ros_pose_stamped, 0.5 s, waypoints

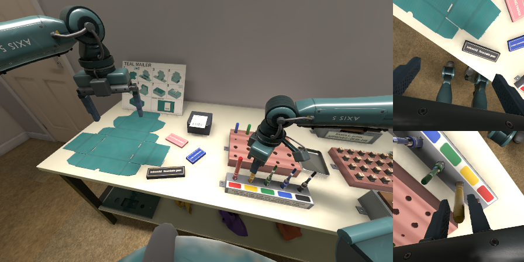R 364 -263 123, 1 -1 -100, -61 79 -1, 28. L 506 139 281, 0 0 -100, 0 -100 0, 110. Base. Camera 113 -16 513, 76 -14 -64, -19 -98 0
right_pose: {position: {x: 0.3639, y: -0.2627, z: 0.1228}, orientation: {x: -0.322, y: 0.947, z: -0.006, w: 0.003}}
right_gripper: {position: 0.0278}
left_pose: {position: {x: 0.5061, y: 0.1390, z: 0.2809}, orientation: {x: 1.000, y: 0.000, z: 0.000, w: 0.000}}
left_gripper: {position: 0.1100}
base: {forward: 0.0000, left: 0.0000, turn_left: 0.000}

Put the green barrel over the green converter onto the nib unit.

right_pose: {position: {x: 0.3632, y: -0.2626, z: 0.1471}, orientation: {x: -0.401, y: 0.916, z: -0.004, w: 0.002}}
left_pose: {position: {x: 0.5060, y: 0.1391, z: 0.2808}, orientation: {x: 1.000, y: 0.000, z: 0.000, w: 0.000}}
base: {forward: -0.0002, left: -0.0001, turn_left: 0.000}
